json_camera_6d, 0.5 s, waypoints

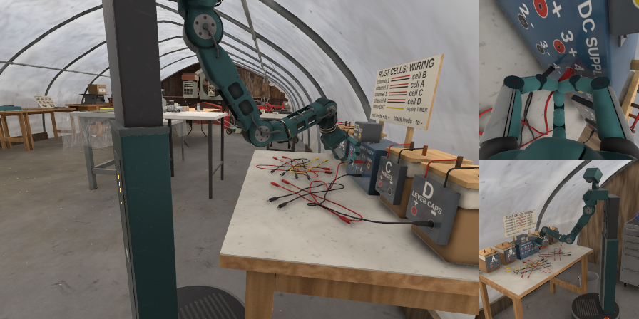R 437 7 916, 65 76 -3, 23 -23 -94, 1, tips 0 -10 137, 5 3 135, -9 5 134. Base. Camera 327, 2 -97 -25
{"arm": {"position": [0.437, 0.007, 0.916], "rotation": [0.724, -0.606, 0.330, 0.235, -0.233, -0.944], "gripper": 0.001, "thumb": [0.000, -0.010, 0.137], "index": [0.005, 0.003, 0.135], "middle": [-0.009, 0.005, 0.134]}, "base": [0.000, 0.000, 0.000]}

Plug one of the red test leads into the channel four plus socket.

{"arm": {"position": [0.455, 0.007, 0.912], "rotation": [0.720, -0.608, 0.333, 0.239, -0.233, -0.943], "gripper": 0.000, "thumb": [0.000, -0.005, 0.134], "index": [0.002, 0.001, 0.133], "middle": [-0.004, 0.002, 0.133]}, "base": [0.000, 0.000, 0.000]}
